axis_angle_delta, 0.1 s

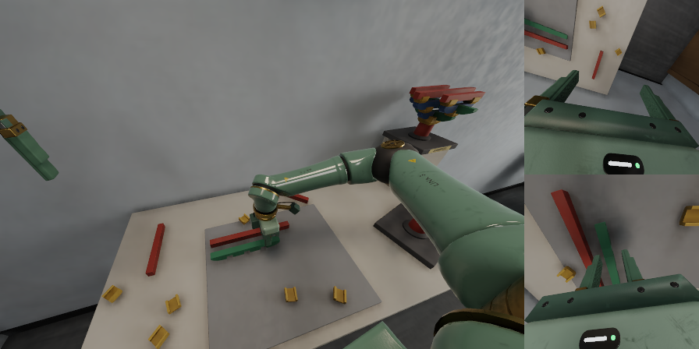R 440 -173 85, -1 -2 -100, -99 11 0, 36. L 471 250 440, 0 0 -100, 0 100 0, 110. Base. Head -23 38. Camera 141 -33 603, 73 -31 -62, -39 -92 0

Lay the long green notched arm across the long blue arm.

right position: 1.3 2.9 -1.2; rotation: 0.54 -0.57 -0.62 0.6
left position: 0.0 0.0 0.0
base: 0.0 0.0 0.0
